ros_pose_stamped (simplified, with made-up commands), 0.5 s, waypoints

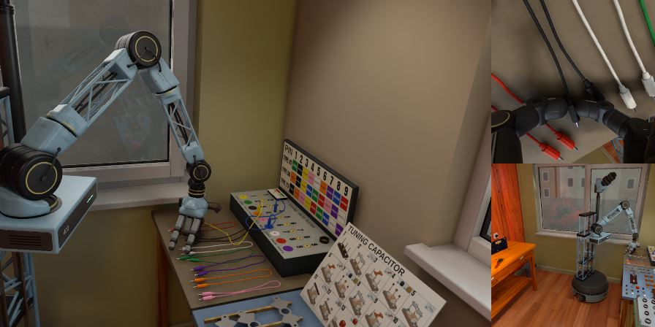R 495 326 764, -4 -11 -99, -29 -95 11, 8, tips 0 -19 157, 30 122 159, 0 13 159, -30 121 160. Base. Camera 609 -1118 1631, 4 93 -35, 100 -2 8
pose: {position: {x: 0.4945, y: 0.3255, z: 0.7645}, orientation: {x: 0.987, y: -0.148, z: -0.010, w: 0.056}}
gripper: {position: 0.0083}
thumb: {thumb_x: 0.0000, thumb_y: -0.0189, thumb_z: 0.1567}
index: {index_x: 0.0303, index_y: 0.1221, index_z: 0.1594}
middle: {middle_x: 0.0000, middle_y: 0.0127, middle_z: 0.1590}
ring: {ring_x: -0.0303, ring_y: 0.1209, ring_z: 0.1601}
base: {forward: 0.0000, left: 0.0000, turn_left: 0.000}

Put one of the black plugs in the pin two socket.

pose: {position: {x: 0.4945, y: 0.3247, z: 0.7966}, orientation: {x: 0.988, y: -0.147, z: -0.010, w: 0.056}}
gripper: {position: 0.0000}
thumb: {thumb_x: 0.0000, thumb_y: -0.0129, thumb_z: 0.1550}
index: {index_x: 0.0303, index_y: 0.1142, index_z: 0.1657}
middle: {middle_x: 0.0000, middle_y: 0.0051, middle_z: 0.1567}
ring: {ring_x: -0.0303, ring_y: 0.1117, ring_z: 0.1671}
